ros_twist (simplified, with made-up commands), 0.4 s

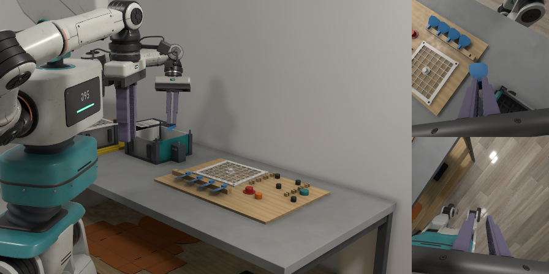R 330 -175 1189, 0 0 -100, 0 -100 0, 26. L 204 592 1022, 9 -42 -90, -98 -20 0, 9. Base. Camera 761 -1284 1521, -21 94 -27, 97 23 2

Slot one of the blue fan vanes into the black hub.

right_twist: {linear: {x: 0.000, y: 0.000, z: 0.000}, angular: {x: 0.00, y: 0.00, z: 0.00}}
right_gripper: {position: 0.026}
left_twist: {linear: {x: -0.111, y: 0.252, z: -0.031}, angular: {x: -0.01, y: -0.01, z: 1.51}}
left_gripper: {position: 0.000}
cmd_vel: {linear: {x: 0.000, y: 0.000}, angular: {z: 0.000}}
